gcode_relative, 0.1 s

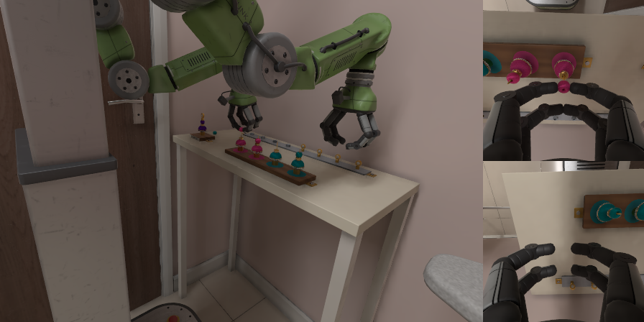R 444 -239 104, 0 0 -100, 1 100 0, 21, tips 19 -19 131, 18 18 131, -18 19 131, -18 -18 130. L 406 91 84, 26 0 -97, 1 100 0, 13, tips 18 15 130, 18 -15 131, -18 -6 130, -18 7 130. Base. Camera -159 -523 257, 63 70 -32, 76 -65 7

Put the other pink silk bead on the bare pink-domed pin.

T1 G91 G1 X0.0 Y0.0 Z0.0 A0.0 B0.0 C0.0 S21.1
T2 G91 G1 X0.0 Y0.0 Z-4.5 A0.0 B0.0 C0.0 S0.0
